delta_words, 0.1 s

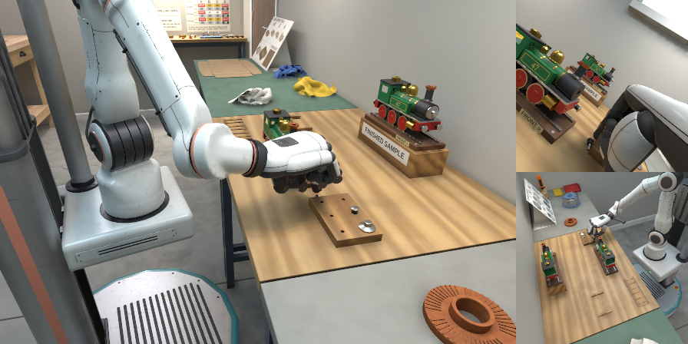R 130 368 603, 47 85 25, 75 -53 40, 0, tips 30 62 114, 25 66 176, 9 62 106, -15 57 94, -31 55 85. Base. Camera 1260, 0 48 88, 100 -1 0

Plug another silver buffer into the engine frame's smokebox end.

R left 1 down 1 away 1 tipaway 0t500500500i500502501m500500500r500500500l500500500
